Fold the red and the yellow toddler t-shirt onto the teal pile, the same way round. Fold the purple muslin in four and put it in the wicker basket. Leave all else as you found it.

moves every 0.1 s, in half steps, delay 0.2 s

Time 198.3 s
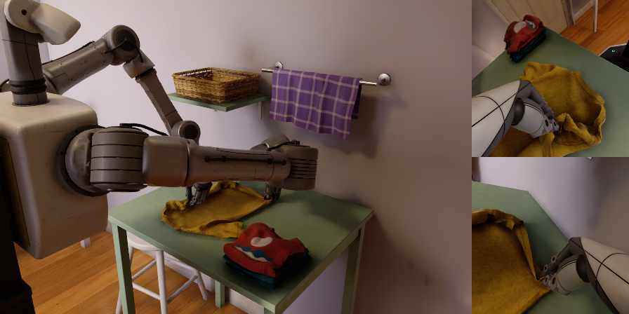C521 R528659564493599492520509598000t518546634i527555636m505554637r489551631e530586456 L461655546475594524433465566000t517458636i519442636m507444636r489448632e407531564

Rt503528486 Lt505465484
Rt503528486 Lt505465484
Rt503528486 Lt505465484
Rt503528486 Lt505465484
Rt503528486 Lt505465484
Rt503528486 Lt505465484
Rt503528486 Lt505465484
Rt503528486 Lt505465484
Rt503528486 L500500498498500498500t505465484
Rt503528486 L501500494498500496500t505465484
Rt503528486 L503502490495500494500t505465484
Rt503528486 L505502487493500495500t505465484
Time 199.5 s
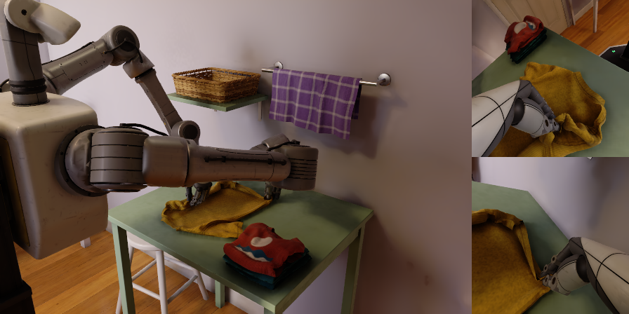C521 R528659564493599492520509598000t518546634i527555636m505554637r489551631e530586456 L461656546476594523433467566000t517458636i519442636m507444636r489448632e407532565

Rt503528486 L505502487495500494500t505465484
Rt503528486 L503502490495500494500t505465484
Rt503528486 L503500492495500494500t505465484
Rt503528486 L501500494t505465484
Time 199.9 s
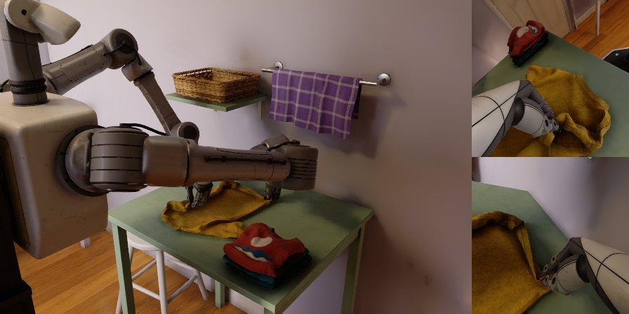C521 R528659564493599492520509598000t518546634i527555636m505554637r489551631e530586456 L463656544480596520432472567000t517458636i519442636m507444636r489448632e405534567

Rt503528486 Lt505465484
Rt503528486 Lt505465484
Rt503528486 L498498498t505465484
Rt503528486 Lt505465484
Rt503528486 Lt505465484
